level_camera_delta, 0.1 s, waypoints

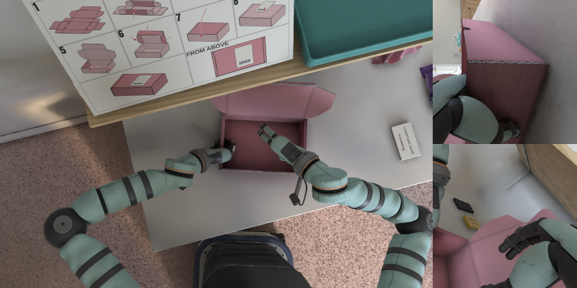R 133 1030 108, -25 90 36, -66 -42 62, 46, tips 13 10 105, 18 68 105, 3 68 105. L 15 1161 113, 6 81 59, -100 5 4, 3, tips 12 -32 104, 18 -46 105, 7 -47 105. Base. Camera 1184, 0 100 9, 100 0 0

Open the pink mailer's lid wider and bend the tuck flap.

R503485508504508504498t500503500i500498500m500498500 L499510502500499500497t506463477i498524486m498511495 B500500500
